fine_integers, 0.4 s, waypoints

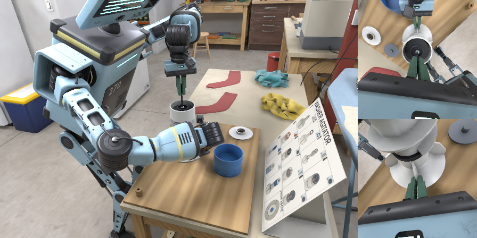R 472 -126 820, -46 48 -75, 72 69 0, 5. L 416 -68 1045, 0 0 -100, -87 -49 0, 6. Camera 697 -890 1443, -29 81 -51, 95 31 -5
47162,-12615,81965,-9641,-22470,-3651,478,41648,-6769,104541,27123,-15819,90,550

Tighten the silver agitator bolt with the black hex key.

47134,-12646,81966,-9570,-22479,-3615,0,41743,-6799,104339,24659,-19454,95,0
